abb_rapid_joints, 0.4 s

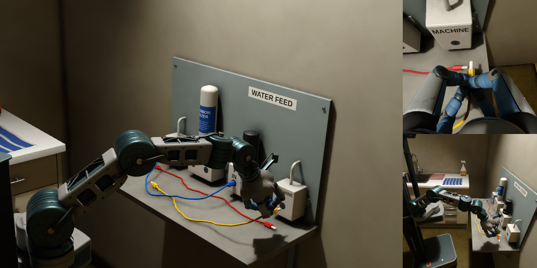R joints 128 -82 46 57 -16 44 128, 456 -532 947, 51 -23 -83, -82 -41 -39, 3, tips 0 -10 151, 5 0 148, 0 12 153, -11 0 153. Torso joints 525. Base. Camera -915 -981 1698, 84 42 -34, 46 -89 4
MoveAbsJ [127.5,-82.1,46.0,56.7,-16.3,44.1,128.3], vmax, fine, tool0;
g_MoveTo 3.0;
Set_thumb [0.0,-10.0,150.8];
Set_index [5.0,0.0,147.7];
Set_middle [0.0,12.1,152.6];
Set_ring [-11.1,0.0,152.7];
Set_torso [524.6];
Set_base [0.0,0.0,0.0];

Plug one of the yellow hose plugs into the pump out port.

MoveAbsJ [130.7,-95.8,42.6,63.1,-11.6,41.0,129.3], vmax, fine, tool0;
g_MoveTo 0.0;
Set_thumb [0.0,15.4,131.1];
Set_index [-28.9,0.0,115.2];
Set_middle [0.0,-29.9,110.0];
Set_ring [30.4,0.0,110.0];
Set_base [0.1,0.0,0.0];
